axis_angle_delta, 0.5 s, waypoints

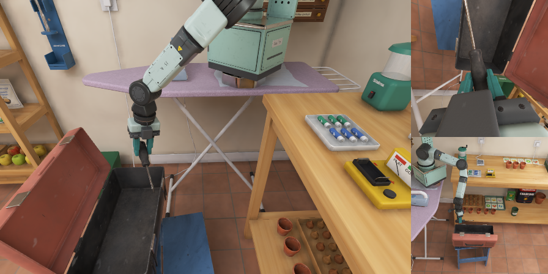R 504 -59 750, 18 -11 -98, 92 -34 20, 33. Camera 776 490 1224, -60 -55 -59, -68 74 0

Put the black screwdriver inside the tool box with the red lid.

position: 2.0 -1.5 -2.1; rotation: -0.22 -0.09 0.97 4.6; gripper: 0.0
